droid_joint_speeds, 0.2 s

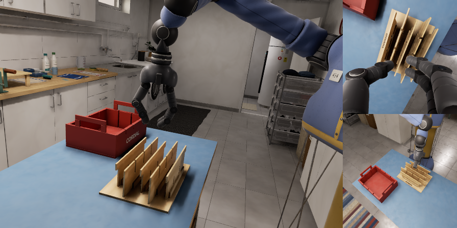R joints 114 12 -115 92 -71 21 -7, 805 34 1083, 4 -3 -100, -100 8 -4, 25, tips 0 -25 176, 15 23 178, -15 23 178. Torso joints 740. Camera 847 784 1330, -12 -95 -29, -99 10 10

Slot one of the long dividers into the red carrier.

[-0.12, 0.05, -0.16, -0.26, 0.13, 0.22, 0.38, 0.83, 0.000, 0.000, 0.000, 0.000, 0.000, 0.000, 0.000, 0.000, 0.000, -0.007]
